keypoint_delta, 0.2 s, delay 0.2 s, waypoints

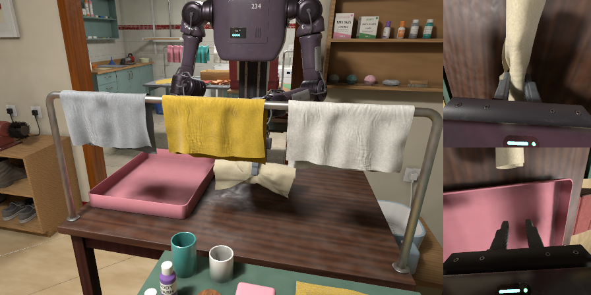R -113 368 978, -8 94 -34, -22 -34 -91, 29. L 110 422 905, -7 95 -30, 23 31 92, 22. Base. Camera 510, 0 35 94, 100 0 0

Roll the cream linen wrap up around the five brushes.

R499500499501501503501502502 L499501496498498494501501505
